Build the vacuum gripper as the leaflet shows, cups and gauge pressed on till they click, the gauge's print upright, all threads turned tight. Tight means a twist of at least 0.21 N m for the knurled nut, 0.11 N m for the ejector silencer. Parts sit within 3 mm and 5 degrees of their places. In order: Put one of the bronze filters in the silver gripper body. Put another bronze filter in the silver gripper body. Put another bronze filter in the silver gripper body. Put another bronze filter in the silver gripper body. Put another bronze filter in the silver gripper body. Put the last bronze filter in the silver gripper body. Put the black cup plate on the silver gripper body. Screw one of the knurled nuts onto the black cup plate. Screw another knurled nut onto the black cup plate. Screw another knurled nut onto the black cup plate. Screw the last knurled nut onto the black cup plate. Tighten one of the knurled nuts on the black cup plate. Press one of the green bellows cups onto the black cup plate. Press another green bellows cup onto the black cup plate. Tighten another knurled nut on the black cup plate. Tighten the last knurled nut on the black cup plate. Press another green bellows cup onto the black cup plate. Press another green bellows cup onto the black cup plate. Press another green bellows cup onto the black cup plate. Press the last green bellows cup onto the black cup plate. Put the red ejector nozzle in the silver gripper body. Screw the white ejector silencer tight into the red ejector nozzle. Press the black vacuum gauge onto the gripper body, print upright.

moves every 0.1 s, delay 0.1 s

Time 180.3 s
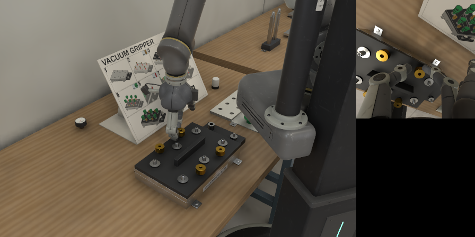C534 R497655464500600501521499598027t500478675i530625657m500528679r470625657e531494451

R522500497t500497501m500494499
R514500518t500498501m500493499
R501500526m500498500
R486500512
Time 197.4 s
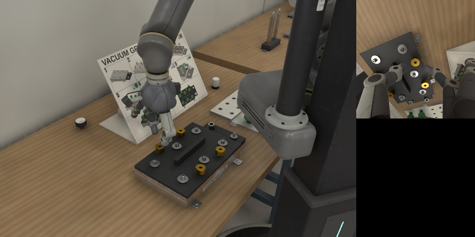C534 R484644446500600499454501589042t500466676i530621660m500532678r470621660e535491445

Ri500502498r500503497
hold
Rr500504496
hold
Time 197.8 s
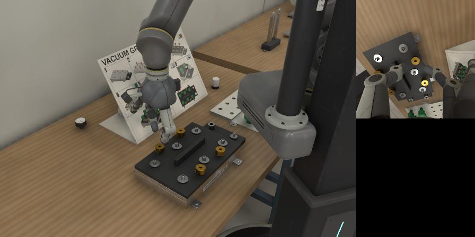C534 R484642446500600499454501589042t500467676i530624657m500532678r470621660e537490445

hold
R500501500r500503497
hold
hold
R500500500r500503497
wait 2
Rr500503497 B496500500
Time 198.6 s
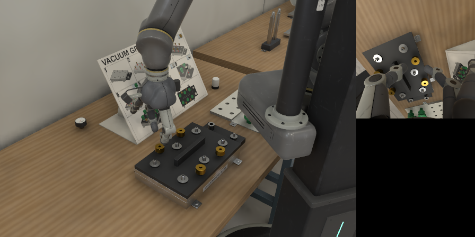C534 R484643446500600499454501589042t500467676i530624657m500532678r470620661e536490445

B484500500
Rr500503497 B469500500
Rr500503497 B456500500
Rr500503497 B449500500
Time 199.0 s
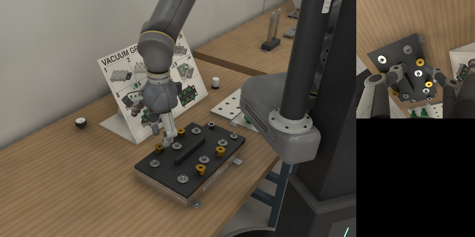C534 R486643440501600499454501589042t500467676i530624657m500532678r470618663e538490439

Rr500503497 B448500500
B452500500
Rr500505496 B463500500
B478500500
